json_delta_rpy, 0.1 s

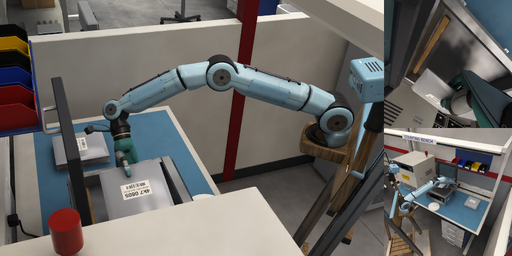R 732 420 1116, -72 69 -6, 4 -5 -100, 14, tips 15 32 124, 21 61 125, 4 60 125, -12 59 122, -27 57 110. Camera 185 1244 2016, 31 -75 -58, -91 -41 5

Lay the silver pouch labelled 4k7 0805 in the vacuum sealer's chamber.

{"arm": {"position": {"x": -0.5, "y": 0.0, "z": -5.0}, "rotation": {"roll": -0.4, "pitch": -0.5, "yaw": 0.0}, "grip": 0.00}}
